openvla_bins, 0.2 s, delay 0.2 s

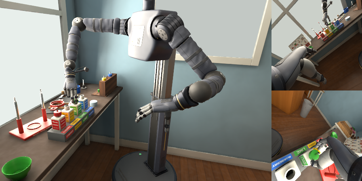R -383 56 1082, -4 94 33, 32 33 -89, 47, tips 15 16 124, 24 77 125, 6 78 125, -10 41 66, -21 39 59. L 68 131 684, -29 87 39, 91 38 -17, 96, tips 15 12 123, 21 -106 124, 4 -106 125, -13 -107 122, -28 -104 102. Base. Camera 1362, 4 -94 -33

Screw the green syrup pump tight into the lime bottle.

129 128 127 131 54 102 123 128 128 128 128 128 128 128 128 128 128 128 128 128 128 128 128 128 128 128 128 128 255 128 128 128 128 128 128 128 128 128 128 128 128 128 128 128 128 128 128
